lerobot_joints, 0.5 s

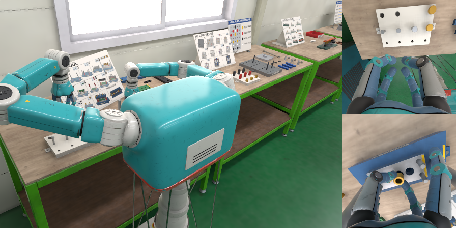R joints 78 32 -67 91 82 -94 49, 459 -77 69, -1 0 -100, 91 41 -1, 15, tips 0 -15 123, 75 0 122, 0 14 123, -76 0 121. L joints 88 77 -66 116 -73 95 9, 402 292 215, 1 0 -100, 65 -76 0, 19, tips 0 16 123, 16 0 123, 0 -16 123, -16 0 123. Torso joints 431. Base. Camera -568 603 801, 62 -58 -53, -65 -75 7
{"right_j1.pos": 78.2, "right_j2.pos": 31.8, "right_j3.pos": -66.7, "right_j4.pos": 91.4, "right_j5.pos": 82.2, "right_j6.pos": -93.6, "right_j7.pos": 49.1, "right_grip.pos": 12, "right_thumb_x.pos": 0.0, "right_thumb_y.pos": -14.5, "right_thumb_z.pos": 123.0, "right_index_x.pos": 75.3, "right_index_y.pos": 0.0, "right_index_z.pos": 122.1, "right_middle_x.pos": 0.0, "right_middle_y.pos": 13.8, "right_middle_z.pos": 122.8, "right_ring_x.pos": -75.9, "right_ring_y.pos": 0.0, "right_ring_z.pos": 121.5, "left_j1.pos": 88.1, "left_j2.pos": 77.5, "left_j3.pos": -65.7, "left_j4.pos": 115.6, "left_j5.pos": -73.2, "left_j6.pos": 95.2, "left_j7.pos": 9.4, "left_grip.pos": 15, "left_thumb_x.pos": 0.0, "left_thumb_y.pos": 15.8, "left_thumb_z.pos": 123.1, "left_index_x.pos": 16.1, "left_index_y.pos": 0.0, "left_index_z.pos": 123.2, "left_middle_x.pos": 0.0, "left_middle_y.pos": -16.1, "left_middle_z.pos": 123.3, "left_ring_x.pos": -15.7, "left_ring_y.pos": 0.0, "left_ring_z.pos": 122.9, "t1.pos": 430.8, "forward.pos": 0.0, "left.pos": 0.0, "turn_left.pos": 0.0}

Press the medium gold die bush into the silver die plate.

{"right_j1.pos": 77.4, "right_j2.pos": 31.6, "right_j3.pos": -67.0, "right_j4.pos": 91.3, "right_j5.pos": 81.5, "right_j6.pos": -93.0, "right_j7.pos": 50.2, "right_grip.pos": 0, "right_thumb_x.pos": 0.0, "right_thumb_y.pos": 2.5, "right_thumb_z.pos": 113.0, "right_index_x.pos": 75.2, "right_index_y.pos": 0.0, "right_index_z.pos": 122.2, "right_middle_x.pos": 0.0, "right_middle_y.pos": -7.7, "right_middle_z.pos": 110.3, "right_ring_x.pos": -75.5, "right_ring_y.pos": 0.0, "right_ring_z.pos": 121.4, "left_j1.pos": 88.2, "left_j2.pos": 77.5, "left_j3.pos": -65.7, "left_j4.pos": 115.6, "left_j5.pos": -73.2, "left_j6.pos": 95.2, "left_j7.pos": 9.4, "left_grip.pos": 14, "left_thumb_x.pos": 0.0, "left_thumb_y.pos": 15.0, "left_thumb_z.pos": 123.1, "left_index_x.pos": 16.1, "left_index_y.pos": 0.0, "left_index_z.pos": 123.1, "left_middle_x.pos": 0.0, "left_middle_y.pos": -16.1, "left_middle_z.pos": 123.3, "left_ring_x.pos": -15.8, "left_ring_y.pos": 0.0, "left_ring_z.pos": 122.9, "t1.pos": 430.8, "forward.pos": 0.0, "left.pos": 0.0, "turn_left.pos": 0.0}
